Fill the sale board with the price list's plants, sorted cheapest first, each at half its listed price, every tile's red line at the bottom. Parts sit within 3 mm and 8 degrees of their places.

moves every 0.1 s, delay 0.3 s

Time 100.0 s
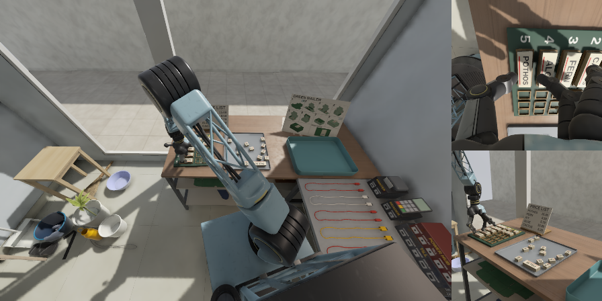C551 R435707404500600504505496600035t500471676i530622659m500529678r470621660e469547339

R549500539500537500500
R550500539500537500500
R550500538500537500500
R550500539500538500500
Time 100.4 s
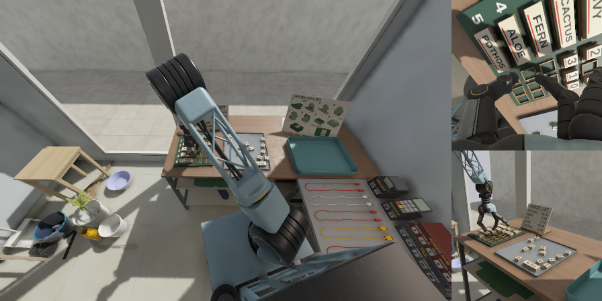C551 R453706419502600503552496585033t500471676i530625657m500527678r470624657e472549345

R550501539500538500500
R550500540500537500500
R550500539500537500500
R550500539501537499500e506523522
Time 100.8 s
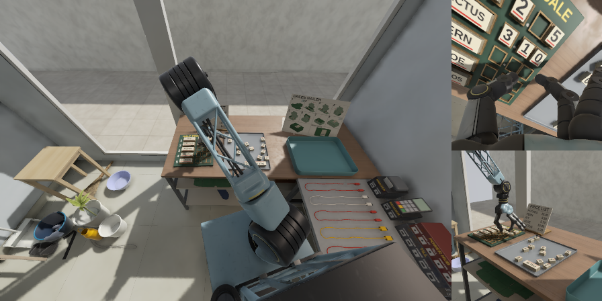C551 R475706436503600501590497543033t500471676i530625657m500527678r470624657e476555354

R549500538501536499500e507526523
R547500537500535500500
R541503532500530500500
R532506524501523500500
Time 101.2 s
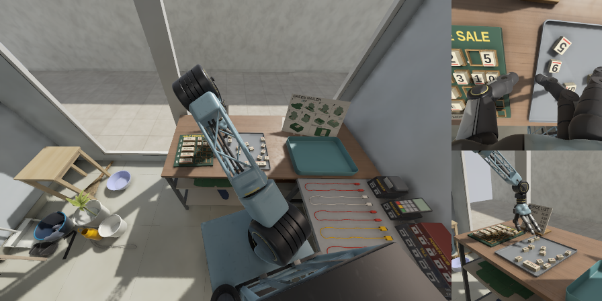C551 R495706451504600499600496494033t500471676i530625657m500527678r470624657e479562362

R518508514501513500500
R508508506501506500500
R502507501
R499504500
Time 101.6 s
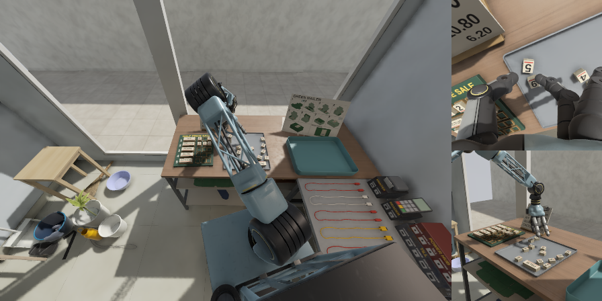C551 R511708464502600498588497453033t500471676i530625657m500527678r470624657e485574373

R499502500
hold
hold
hold
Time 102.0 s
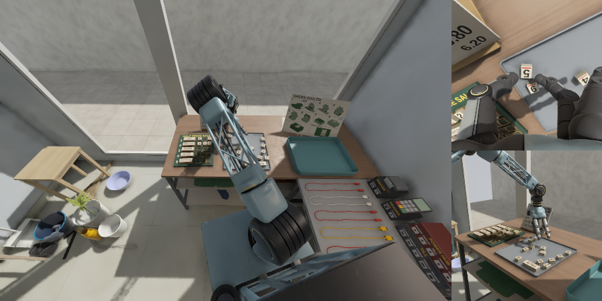C551 R512710464503600498587497451033t500471676i530625657m500527678r470624657e486575374

R500503500
R500508500
R501511500
R501512500t500502500m500498500
R500510500t500503499i500499501m500496499r500499502
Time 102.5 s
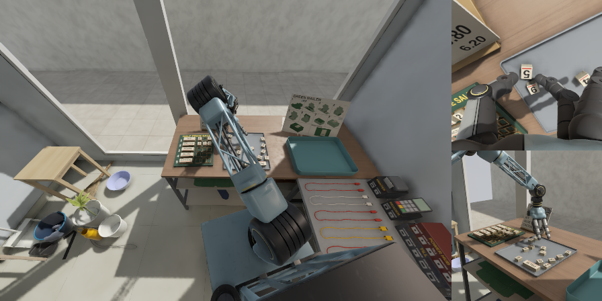C551 R512712464503600498587497452033t500471676i530625657m500527678r470624657e486576374

R500507500i500497502r500497503
R500503500t500501500i500499500m500498500r500500501
Ri500502498m500501500r500501499
Ri500503498m500500501
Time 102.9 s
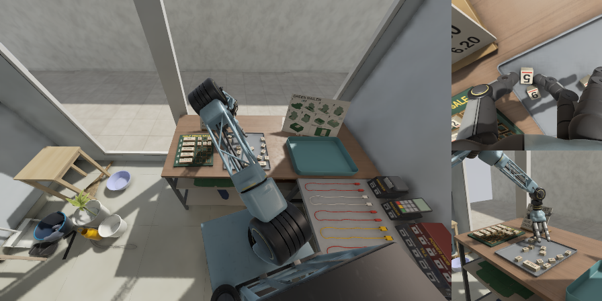C551 R512716464503600498587497452029t500473676i530624657m500525678r470624657e486578375

Rt500504500m500496500
Rt500505500
Rt500502500m500499500
Ri500498502m500497499r500502498
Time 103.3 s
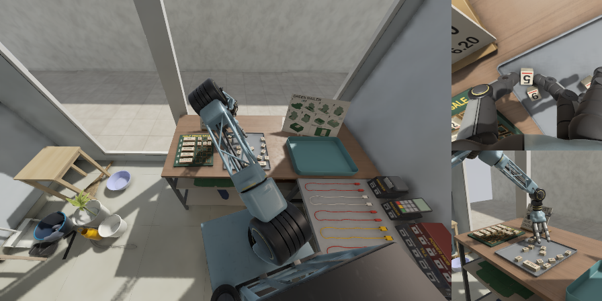C551 R512717464503600499587497452026t500474676i530625656m500523678r470621660e486579376

Ri500496503r500500499
Rt500502499i500496504m500495499r500499500
Ri500496503m500496499
Ri500495504r500502498
hold
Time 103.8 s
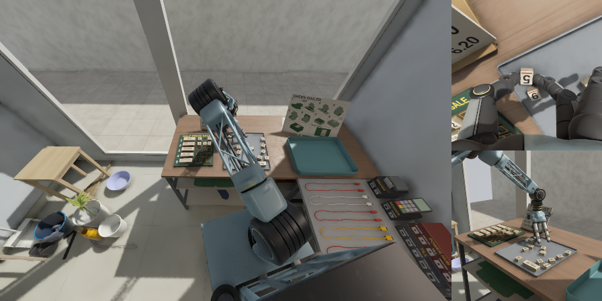C551 R512717464503600499587497452023t500475676i530622660m500522678r470618663e486579376

Ri500496503
R500499500
R500494500
R500488499
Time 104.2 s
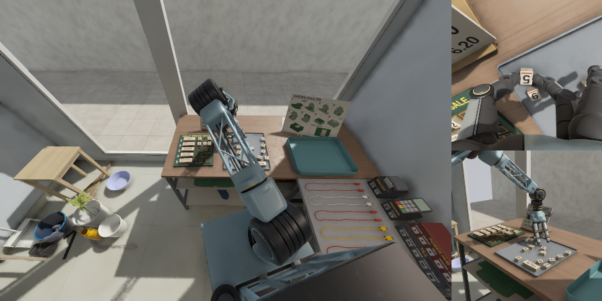C551 R512717464503600499587497452023t500475676i530617664m500521678r470614666e486579376

R500482499500499500500
R499478499500496499500
R496480497500490499500
R493485494499482500500
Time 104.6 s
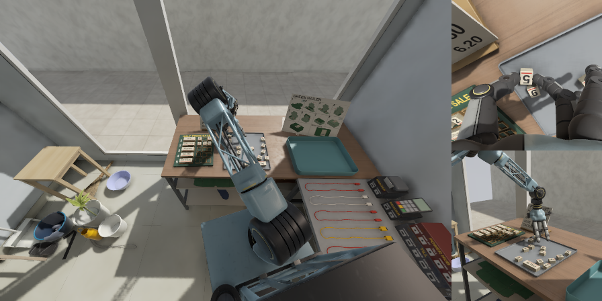C551 R512712464503600499588497452023t500475676i530615665m500521678r470614666e486576374

R490492491499473500500e501486493
R488497489500467500500e501485492
R485500487500465500500
R486500488500465500500
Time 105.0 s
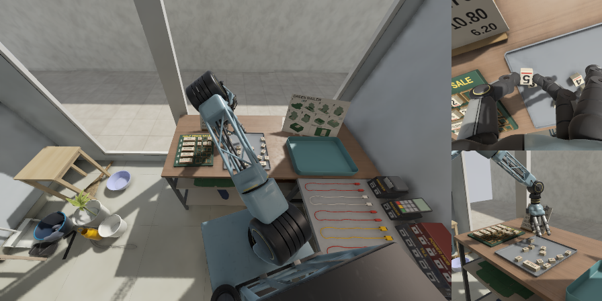C551 R509705462504600499597496477023t500475676i530615665m500521678r470614666e486569371

R487500488500465500500
R487500488500464500500
R486499488499464500500
R486499488499464500500
